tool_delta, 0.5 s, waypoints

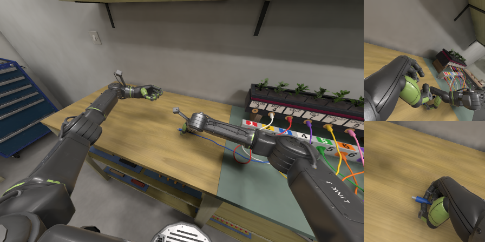R 3 509 464, -44 90 6, 36 11 93, 1, tips 18 35 105, 19 58 107, 7 43 69, -10 40 62, -21 40 55. L -113 330 539, 82 21 -54, -55 1 -83, 9, tips 18 -30 106, 18 -64 108, 6 -43 74, -10 -40 66, -21 -39 59. Base. Camera 506, 0 68 74, 100 0 0

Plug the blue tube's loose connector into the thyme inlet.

R529493439498504511499t501504499i501494498m500500495r500501496l500500497 L500500500500500500501i500500500m500500500r500500500l500500500 B500500500
